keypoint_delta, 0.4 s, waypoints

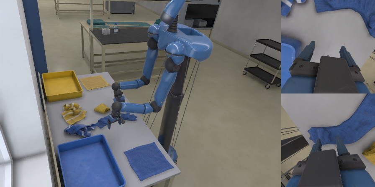R -46 1143 1490, 31 92 -24, -95 31 -5, 49. L -90 1118 1250, -6 98 20, 81 -7 58, 86. Base. Camera 2045, 6 54 84, 99 -11 0

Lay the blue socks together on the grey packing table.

R568495504439533496420490495 L500500500 B500500500
